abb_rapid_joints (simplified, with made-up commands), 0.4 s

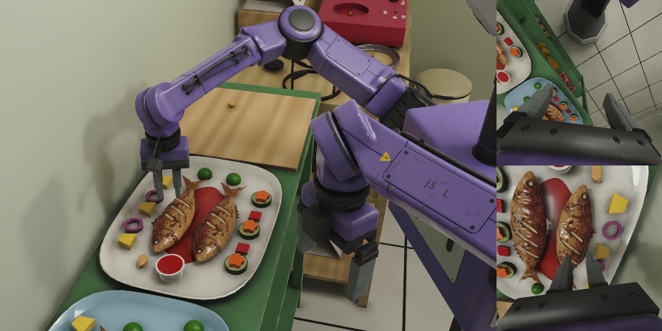R joints 127 43 45 85 -34 -91 151, 568 -297 77, 1 0 -100, 100 -10 1, 27. L joints 155 41 62 111 -3 -114 119, 370 140 266, 0 0 -100, -37 93 0, 94. Torso joints 769. Base. Camera 589 638 844, -16 -78 -61, -98 21 0
T_ROB_R: MoveAbsJ [127.3,43.0,45.3,84.8,-34.5,-91.3,150.6], v10, fine, tool0;
T_ROB_R: g_MoveTo 26.7;
T_ROB_L: MoveAbsJ [155.1,40.7,61.7,111.2,-3.4,-113.7,118.7], v10, fine, tool0;
T_ROB_L: g_MoveTo 94.0;
Set_torso [769.1];
Set_base [0.0,0.0,0.0];

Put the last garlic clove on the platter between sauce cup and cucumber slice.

T_ROB_R: MoveAbsJ [136.7,60.9,38.7,93.1,-39.8,-97.7,149.6], v300, fine, tool0;
T_ROB_L: MoveAbsJ [155.0,40.8,61.7,111.4,-3.7,-113.6,118.7], v10, fine, tool0;
Set_torso [770.1];
